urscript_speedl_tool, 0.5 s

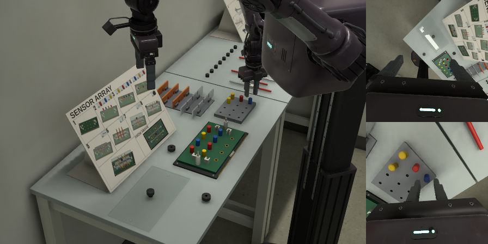R 284 1050 1757, 0 100 0, 91 0 41, 30. L -96 630 1148, 0 100 0, -30 0 95, 110. Base. Camera 1967, 0 56 83, 100 0 0

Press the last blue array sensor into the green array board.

speedl(in_tool([-0.002, 0.001, 0.007, 0.00, 0.00, 0.00]), a=5) # right
rq_move(184) # right
speedl(in_tool([0.000, -0.001, 0.000, 0.00, 0.00, 0.00]), a=5) # left
rq_move(0) # left
set_base([0.000, 0.000, 0.000])
